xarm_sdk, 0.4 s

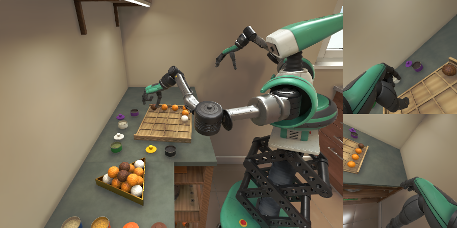R 421 -209 250, 0 0 -100, 100 0 0, 96, tips 15 -12 123, 21 106 124, 4 106 125, -13 107 122, -28 104 102. L 655 268 122, 17 7 -98, -90 -40 -19, 33, tips 15 -14 124, 15 -81 126, 6 -44 74, -10 -40 66, -22 -39 60. Camera 70 963 544, 48 -74 -47, -84 -54 -1
right.set_servo_cartesian([420.7, -209.2, 250.4, -180.0, 0.1, 90.0])
right.set_gripper_position(850)
right.move_thumb(14.9, -12.0, 123.1)
right.move_index(21.1, 105.6, 124.2)
right.move_middle(3.9, 106.3, 125.3)
right.move_ring(-12.5, 106.7, 121.6)
right.move_little(-28.1, 104.3, 102.2)
left.set_servo_cartesian([655.4, 268.2, 122.0, -169.3, -0.2, -65.9])
left.set_gripper_position(296)
left.move_thumb(14.9, -13.6, 124.2)
left.move_index(15.2, -80.5, 125.7)
left.move_middle(6.5, -43.6, 73.9)
left.move_ring(-10.2, -40.0, 65.9)
left.move_little(-21.5, -38.9, 59.6)

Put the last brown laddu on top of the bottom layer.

right.set_servo_cartesian([420.7, -209.2, 250.4, -179.9, 0.0, 90.0])
left.set_servo_cartesian([707.7, 181.5, 113.9, -171.0, -0.3, -68.9])
left.move_thumb(14.9, -13.1, 124.2)
left.move_index(15.3, -80.7, 125.3)
left.move_middle(5.7, -43.6, 73.5)
left.move_ring(-10.2, -39.9, 65.9)
left.move_little(-21.4, -39.2, 59.4)
